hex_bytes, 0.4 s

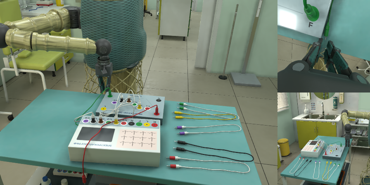R -171 620 1169, 0 100 0, -99 0 14, 15. Camera 664, 1 48 88, 100 -2 0

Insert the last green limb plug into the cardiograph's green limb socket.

7FC7FC92480080080EDE1
